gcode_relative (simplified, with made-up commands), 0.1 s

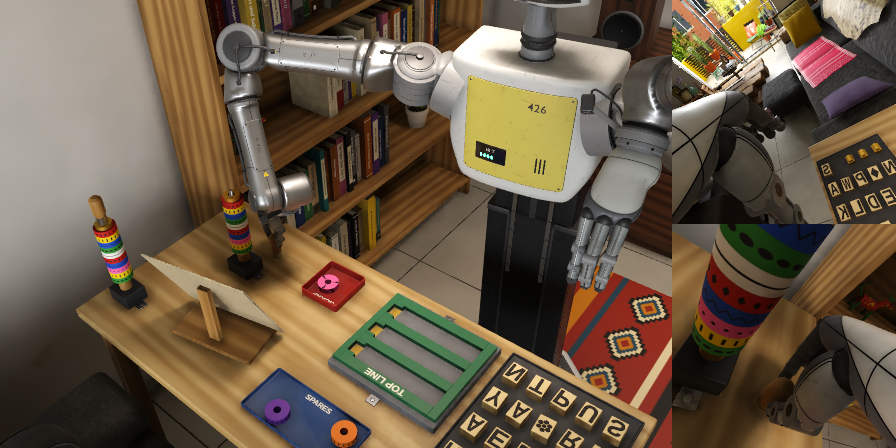R 285 -558 861, 0 0 -100, -34 -94 0, 13, tips 15 29 134, 16 69 135, 7 47 73, -11 44 64. L 500 247 1339, 0 0 -100, -100 0 0, 104, tips 9 10 133, 25 -112 135, 6 -113 135, -11 -113 131. Base. Camera 1267 375 1990, -62 -46 -63, -55 83 -7

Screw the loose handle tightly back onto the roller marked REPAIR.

T1 G91 G1 X0.5 Y-0.4 Z8.7 A0.0 B0.0 C0.2 S0.4
T1 M100 (middle) 0.0 0.0 -0.9
T1 M100 (ring) 0.0 0.2 -1.0
